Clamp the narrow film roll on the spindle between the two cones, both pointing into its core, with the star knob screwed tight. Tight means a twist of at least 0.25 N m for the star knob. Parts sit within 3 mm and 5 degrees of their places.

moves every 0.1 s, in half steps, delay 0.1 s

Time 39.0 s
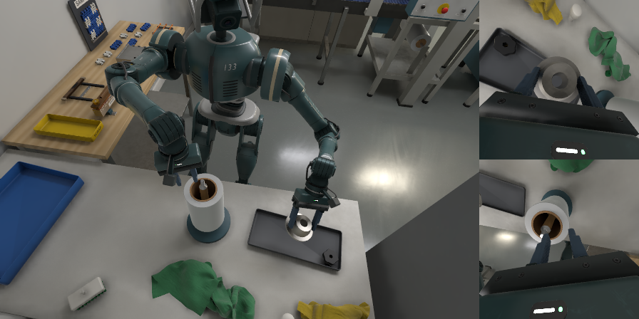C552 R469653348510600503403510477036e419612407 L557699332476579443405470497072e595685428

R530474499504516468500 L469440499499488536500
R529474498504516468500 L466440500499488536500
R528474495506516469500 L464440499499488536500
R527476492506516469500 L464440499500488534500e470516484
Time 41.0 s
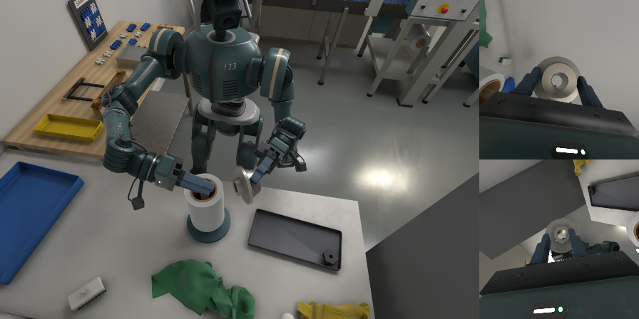C552 R488631327593532482474592529036e411632405 L508634332443512419514404476072e550696405

L493490501
R500500500
hold
hold
hold
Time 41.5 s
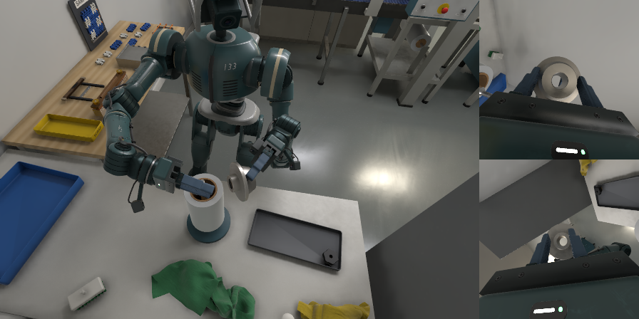C552 R488630326594529479478593530036e411633405 L506631332443508418519405477072e547696405

R505500503500500500528
R513500505
R523502508501502498500
R532502513
R536502513501502498500
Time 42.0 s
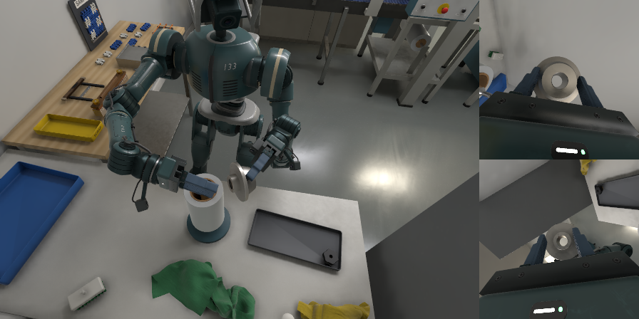C552 R491630327594528479479593530055e411634405 L506632332443508418519405477072e547696405

R536504513
R532504513
R527502513
R522502510
